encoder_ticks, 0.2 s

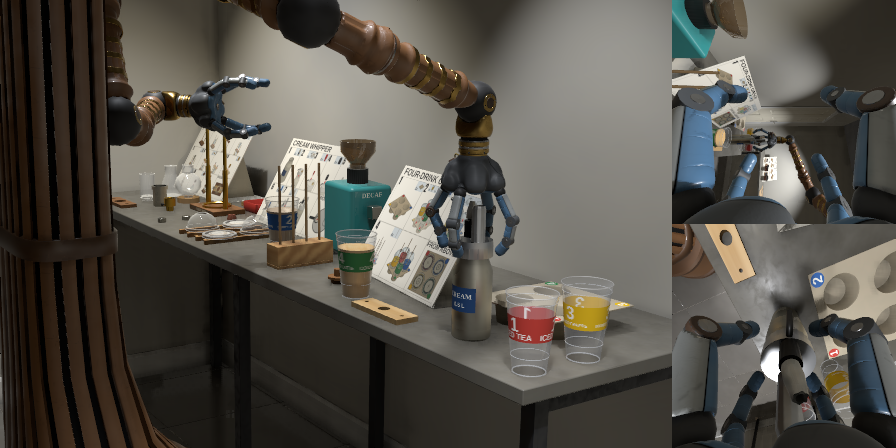R joints 88 75 -111 89 74 -69 72, 526 -662 193, 1 0 -100, 42 -91 0, 101, tips 0 -59 178, 60 0 178, 0 62 179, -59 0 178. L joints 75 -43 -26 136 75 -103 142, 460 109 417, 70 -71 2, 50 51 70, 140, tips 0 80 179, 80 0 178, 0 -79 179, -79 0 179. Torso joints 546. Base. Camera -739 -2116 604, 53 82 -19, 84 -54 1
3046,2904,782,3063,2894,1268,2872,101,0,-59,178,60,0,178,0,62,179,-59,0,178,2902,1564,1756,3593,2906,879,3660,140,0,80,179,80,0,178,0,-79,179,-79,0,179,546,0,0,2048

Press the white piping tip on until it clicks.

3054,2919,797,3087,2904,1250,2878,101,0,-59,178,60,0,178,0,61,179,-60,0,178,2902,1564,1756,3593,2907,878,3660,140,0,80,179,80,0,178,0,-80,179,-80,0,179,547,0,0,2048
